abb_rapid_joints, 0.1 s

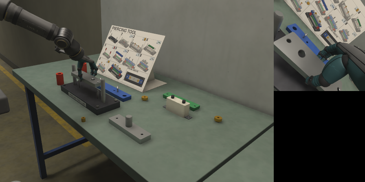R joints 73 29 42 99 12 33 -53, 484 -241 110, -1 1 -100, 100 9 -1, 46, tips 13 9 105, 20 68 105, 6 68 105. Torso joints 544. Base. Camera -25 -1185 500, 59 70 -40, 77 -64 2
MoveAbsJ [73.4,28.7,42.0,98.9,12.3,32.6,-53.4], vmax, fine, tool0;
g_MoveTo 46.2;
Set_thumb [13.3,8.8,104.6];
Set_index [20.1,67.6,105.3];
Set_middle [5.9,67.7,105.4];
Set_torso [544.2];
Set_base [0.0,0.0,0.0];

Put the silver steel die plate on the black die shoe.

MoveAbsJ [71.4,28.3,39.8,102.4,12.0,26.6,-50.1], vmax, fine, tool0;
g_MoveTo 31.3;
Set_thumb [14.8,34.4,99.4];
Set_index [18.9,54.2,103.1];
Set_middle [5.3,54.2,101.8];
